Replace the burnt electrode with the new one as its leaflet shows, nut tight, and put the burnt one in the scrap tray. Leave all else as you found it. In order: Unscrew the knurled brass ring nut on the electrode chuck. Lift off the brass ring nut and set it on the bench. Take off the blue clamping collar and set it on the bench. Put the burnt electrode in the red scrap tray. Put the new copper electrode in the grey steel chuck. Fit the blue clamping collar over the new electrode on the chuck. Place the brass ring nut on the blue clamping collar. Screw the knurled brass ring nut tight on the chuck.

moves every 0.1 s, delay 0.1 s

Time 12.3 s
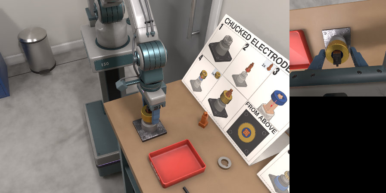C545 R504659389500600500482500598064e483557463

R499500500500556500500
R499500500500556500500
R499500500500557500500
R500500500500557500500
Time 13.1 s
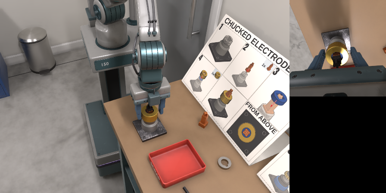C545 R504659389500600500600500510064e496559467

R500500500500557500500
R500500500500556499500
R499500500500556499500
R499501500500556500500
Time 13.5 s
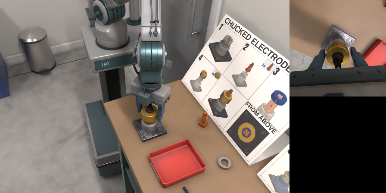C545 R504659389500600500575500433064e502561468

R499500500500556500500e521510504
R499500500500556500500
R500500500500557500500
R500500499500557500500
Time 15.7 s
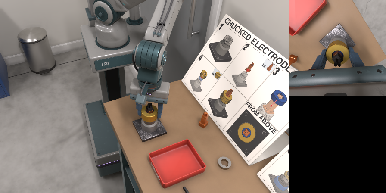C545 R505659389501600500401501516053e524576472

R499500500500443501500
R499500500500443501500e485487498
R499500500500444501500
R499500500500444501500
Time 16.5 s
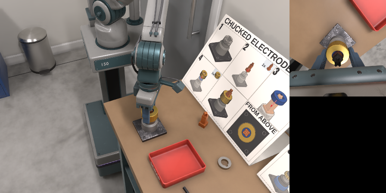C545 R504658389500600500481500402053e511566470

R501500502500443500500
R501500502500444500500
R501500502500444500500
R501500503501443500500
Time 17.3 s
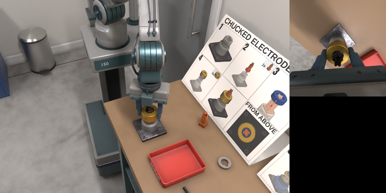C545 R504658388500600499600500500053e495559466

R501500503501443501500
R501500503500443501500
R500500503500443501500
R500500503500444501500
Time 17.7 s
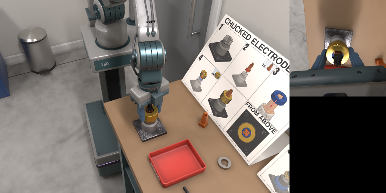C545 R504658388501600500568500574053e488557464

R500500502500444501500
R500500502500444500500
R500500502500443500500e489499497
R500500502500443500500
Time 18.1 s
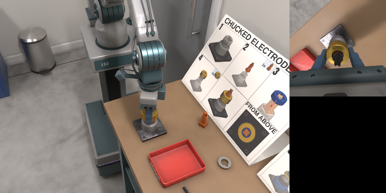C545 R504658388500600500502500600053e483557463

R500500502500443500500
R500500501499444500500
R501500501499444500500
R501500501500444500500
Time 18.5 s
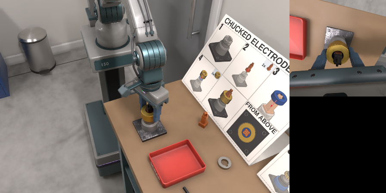C545 R504658389500600500421500561053e477557461

R501500501500443500500
R501500501500447500500
R501500501500466500500
R502500501
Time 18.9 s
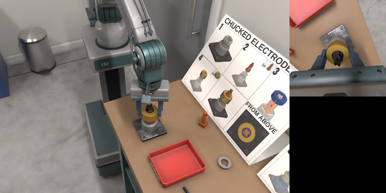C545 R503658389500600500401500489053e471557459

hold
R502500501500500500500
hold
R500500500
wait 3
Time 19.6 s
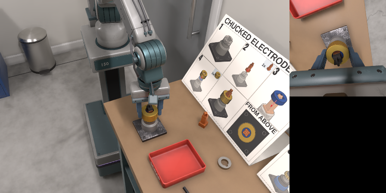C545 R503658389500600500401500483053e471557459

R501500500500500500514
R501500500500500500511
hold
R499500500
R499500500500502500500
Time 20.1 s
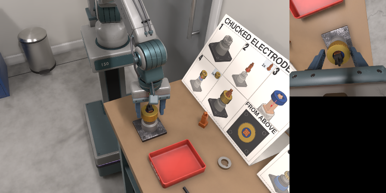C545 R504658389500600500401500483064e471557459

R500500500500519500500
R501500501500541500500
R501500501500553500500
R501500500500556500500
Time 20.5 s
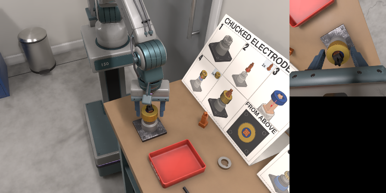C545 R504658389500600500401500512064e473557459

R500500500500557500500
R500500500500557500500
R499499500500556500500
R500499500500556500500
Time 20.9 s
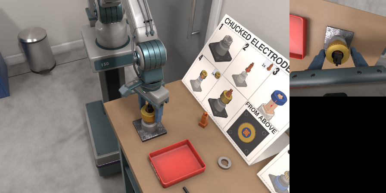C545 R504658389500600500450500587064e480557462

R500500500500556500500
R500501500500556500500
R500500500500556500500e517502505
R500500500500556500500
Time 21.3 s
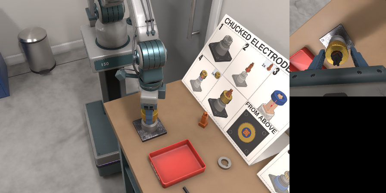C545 R504658389500600500530500595064e486557464

R500500500500556500500
R499500500500557500500
R499500500500557500500
R500500500500556500500
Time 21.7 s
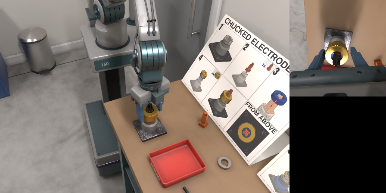C545 R504658389500600500591500542064e492558466

R500500500500556499500
R499500500500556499500e518505504
R499500500500556500500
R500500500500556500500
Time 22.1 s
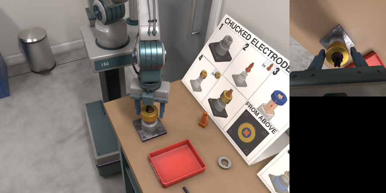C545 R504658389500600500593500462064e499560467

R500500500500556500500
R499500501500556500500
R500500500500556500500
R499500500500556500500
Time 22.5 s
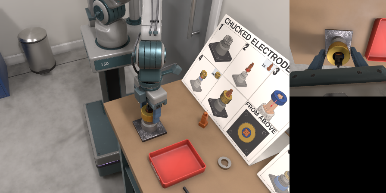C545 R504658389500600500545500411064e504562469

R499500500500557500500
R500500500500557500500
R500500500500556500500e520513504
R499500499499556500500
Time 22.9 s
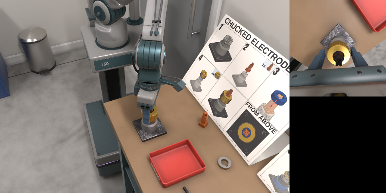C545 R504658389500600500455500411064e514567470

R500500500499556500500
R500500500500556500500
R499501500500556500500
R499501500500555500500
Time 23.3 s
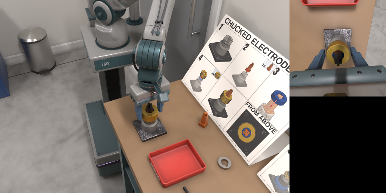C545 R504658389500600500404500473064e521573471

R500500500500538500500
R500499500500516500500
hold
R500500500500500500473
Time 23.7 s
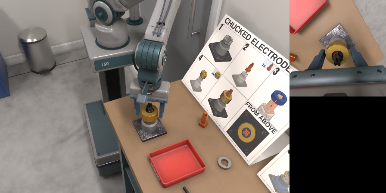C545 R504658389500600500401500517064e523576472

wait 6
R499500500
R498501500
hold
hold
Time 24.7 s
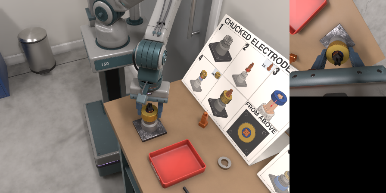C545 R505658389500600500401500517053e523575472

R498501500500477500500e496496499
R498501500500454500500
R498501500500444500500
R498501500500443501500
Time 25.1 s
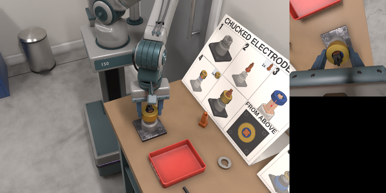C545 R504658389500600500406500465053e519572471

R499501500500442501500
R499501500500442501500
R499501500500443501500e484490497
R500501501500443501500
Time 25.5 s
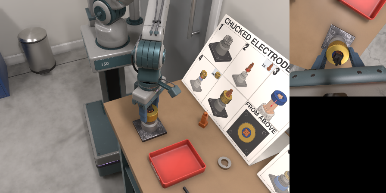C545 R504658389500600500462500407053e512566470

R500501501500443501500
R500501501500442500500
R500501501500442500500
R500501502500443500500e485493497
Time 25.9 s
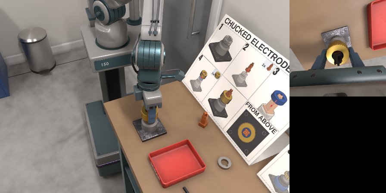C545 R504658388500600500533500406053e506563469

R500501502500443500500
R500501502500443500500
R500501502500443500500
R500501502500443500500
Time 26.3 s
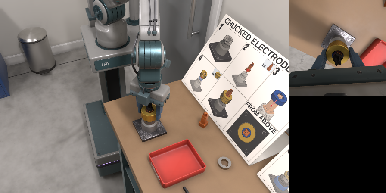C545 R504658388500600500595500470053e497559467

R500501503500442500500
R500501503500442501500
R500501503501443501500
R500501503501443501500e488498496
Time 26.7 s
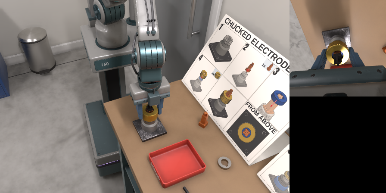C545 R504658388501600500586500550053e490558465

R499501503500443501500
R499501502500443501500
R499501502500443501500
R499501502500443501500
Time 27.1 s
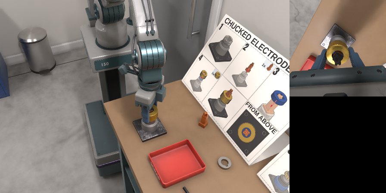C545 R504658388500600500521500598053e484557463

R499501502500443500500
R499500501500443500500e489499497
R499500501499442500500
R499500501499442500500
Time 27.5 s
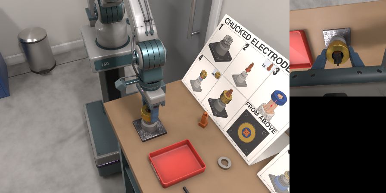C545 R504658389500600500451500587053e480557462

R499500501499443500500
R500500500499443500500
R500500500499443500500
R500500500500447500500
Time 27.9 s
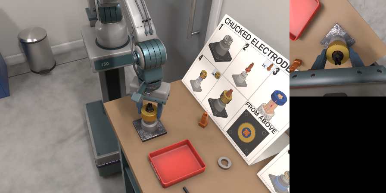C545 R503658389500600500403500522053e474557460

R501500500500466500500
hold
hold
hold
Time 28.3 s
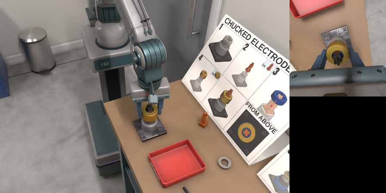C545 R503658389500600500402500482053e470557458

R501500500500500500514
R501500500500500499511
hold
hold
R500500500500512500500
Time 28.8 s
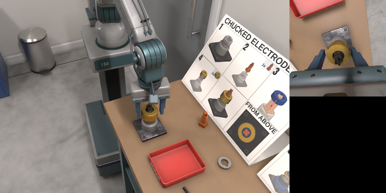C545 R504658389500600500402501482064e470557458

R500500500500534501500
R500500500500551500500
R500500500500556500500
R499500500500556500500e517499506
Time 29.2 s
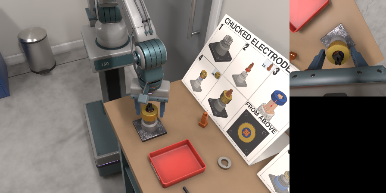C545 R504658389500600500406500534064e474557460

R499500500500556500500
R500500501500556500500
R499500500501556500500
R499500500501556500500
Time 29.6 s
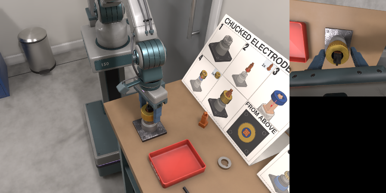C545 R504658389500600500452501588064e479556462

R500500500500557500500
R500500500500557500500
R500500500500556500500
R500500500500556500500
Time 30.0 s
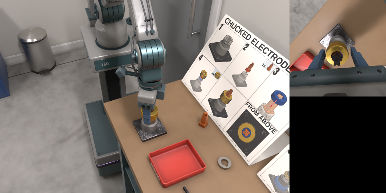C545 R504658389501600500533500595064e485557464

R500500500500556500500e518503505
R499500500501556500500
R500500500501556500500
R499500500500556500500
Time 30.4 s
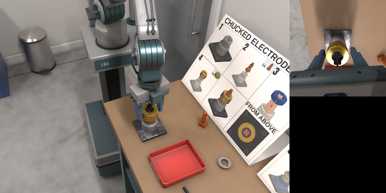C545 R504658389500600500595500531064e493558466

R500500500500556500500
R500500500500556500500
R500501500500556500500
R500500501500556500500
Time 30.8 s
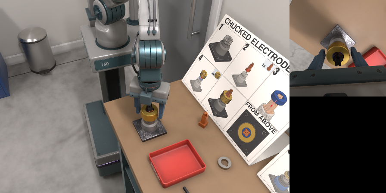C545 R504658389500600500592500460064e498560467

R500500500500556500500e520508505
R499500500500556500500
R500500500500556500500
R499500500500557500500
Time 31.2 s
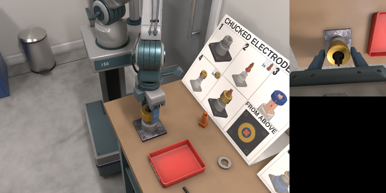C545 R504658389500600500524500403064e507563469

R500500500500557500500
R500500500500556500500
R499500500499556500500
R499500500500556500500
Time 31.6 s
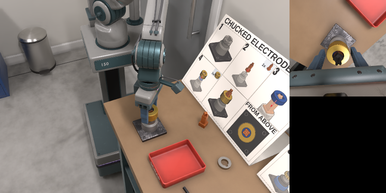C545 R504658389500600500444500417064e514568471

R500500500500556500500e520516502
R500500500500556500500
R500500500500556500500
R499500500500544500500
